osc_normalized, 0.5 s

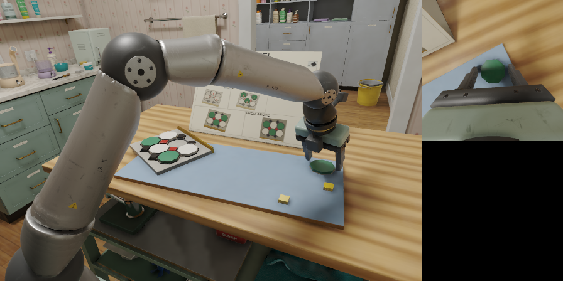R 553 -388 37, 35 -12 -93, -32 -95 0, 70. Camera -94 -420 411, 78 43 -45, 46 -89 -7

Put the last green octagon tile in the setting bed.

[0.002, -0.001, -0.013, 0.000, 0.000, 0.000, 0.33]
